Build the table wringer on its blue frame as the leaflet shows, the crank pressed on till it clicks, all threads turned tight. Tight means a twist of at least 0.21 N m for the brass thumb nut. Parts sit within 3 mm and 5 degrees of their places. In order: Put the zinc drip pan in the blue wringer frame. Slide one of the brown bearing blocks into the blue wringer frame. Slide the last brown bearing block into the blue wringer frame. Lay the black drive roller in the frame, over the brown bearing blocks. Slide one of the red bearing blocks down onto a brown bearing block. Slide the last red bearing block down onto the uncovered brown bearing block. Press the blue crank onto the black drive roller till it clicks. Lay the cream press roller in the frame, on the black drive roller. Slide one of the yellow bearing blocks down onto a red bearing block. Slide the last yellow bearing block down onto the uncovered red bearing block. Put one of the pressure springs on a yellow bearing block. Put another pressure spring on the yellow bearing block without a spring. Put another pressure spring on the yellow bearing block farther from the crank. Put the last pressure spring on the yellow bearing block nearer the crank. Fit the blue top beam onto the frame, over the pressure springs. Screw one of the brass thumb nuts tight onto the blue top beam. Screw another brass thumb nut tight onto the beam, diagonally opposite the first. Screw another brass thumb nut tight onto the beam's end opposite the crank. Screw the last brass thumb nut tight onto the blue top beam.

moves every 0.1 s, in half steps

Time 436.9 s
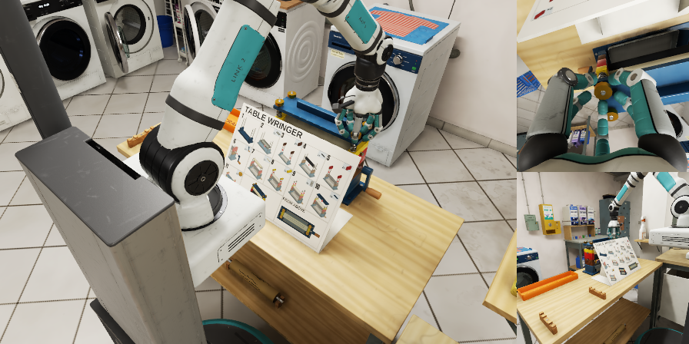C542 R568654466500600500524500597039t500473646i526491647m516523647r484522646l473491647e506532411

R499498498500398500500
R499498498500398500500
R501498497500398500500
R501498497500398500500
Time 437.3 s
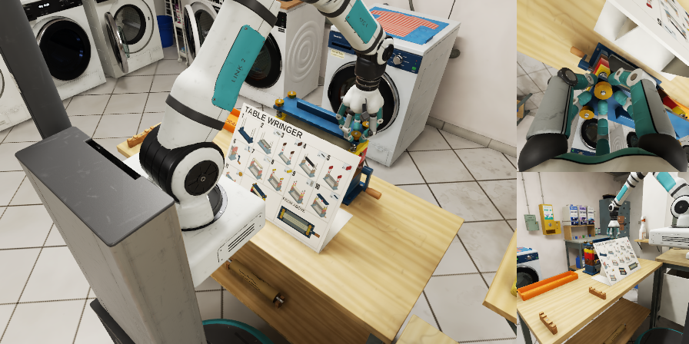C542 R569654467500600500450500587039t500473646i526491647m516523647r484522646l473491647e506532411

R498500496499398498500
R498500496499398498500
R499498498500398500500
R501498497500398500500
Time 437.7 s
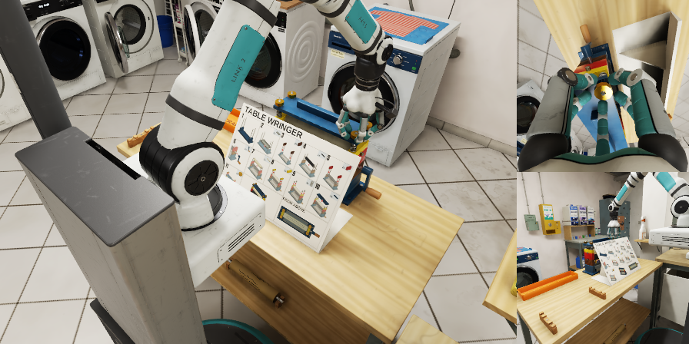C542 R568654467500600500404500527039t500473646i526491647m516523647r484522646l473491647e506533411

R501498497500396500500
R499498498500400500500
R499498498500412500500
R498498496500428500500
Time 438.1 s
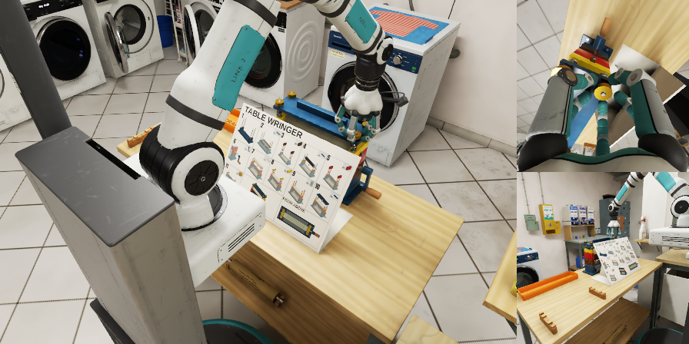C542 R569654467500600500409500459039t500473646i526491647m516523647r484522646l473491647e506533411

R498498496500458500500
hold
hold
Rm500499500
R501498497500502500500t500504500i496501500m498496500r502497500l504501500
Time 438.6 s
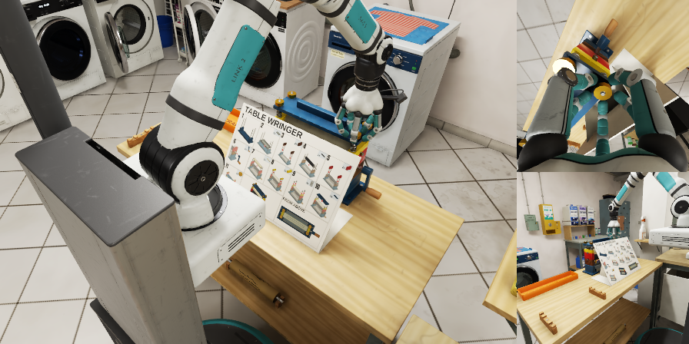C542 R568654466500600500415500448039t500473646i526491647m516523647r484522646l473491647e506532411

R501498497500504500500t500505500i495502500m497495500r503496500l505501500
R499498498502506499500i495502500m497495500l505502500
R499498498502508499500t500505500i495502500m496495500r503496500l505502500
R499498498500526500500t500505500i495502500m496495500r503496500l505502500
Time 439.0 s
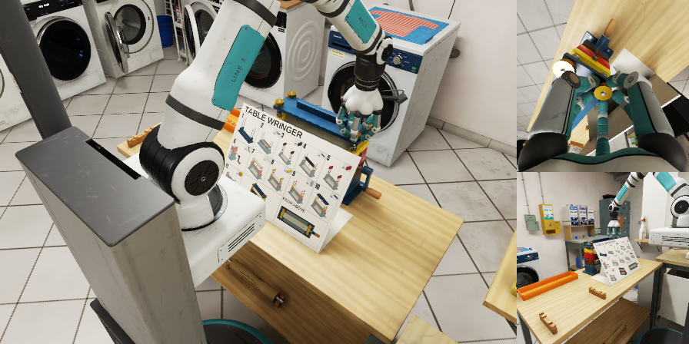C542 R568654466501600500412501452028t500478646i521493647m513517647r486519647l478493647e506532411

R501498497500548500500t500505500i495502500m499499499r503496500l505502500
R499500498500574500500t500501500i497501499m497497498r501498499l503500499
R499500498501594502500t500508496i487505493m490488492r508489493l513503493
R499500498501604502500t500515491i478508485m484480485r513481486l522506486
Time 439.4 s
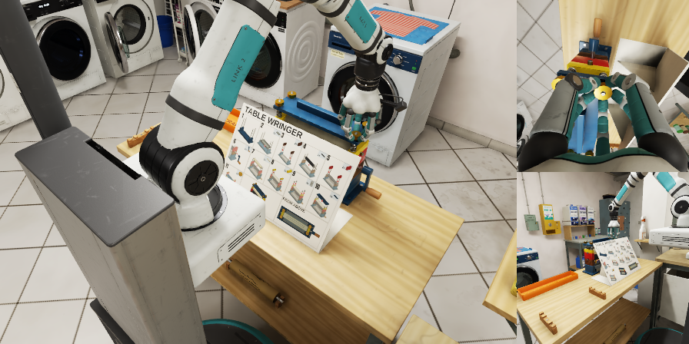C542 R568654466500600500400500502025t500481647i519493647m513516647r488517647l481494647e506533411

R499500498500606500500t500520487i471510479m480474479r517476481l529508480
R499498498500606500500m481475479
R499496498500604500500i473511480
R499496498500604500500
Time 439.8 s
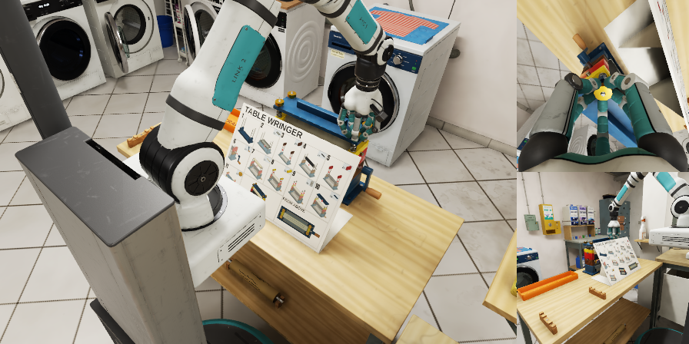C542 R568654466500600500425500566022t500482646i518492646m512515647r488516646l482495646e506533411

R500496500500606500500i474512481
R500496500500606500500
R500496500500606500500
R502498499502604499500
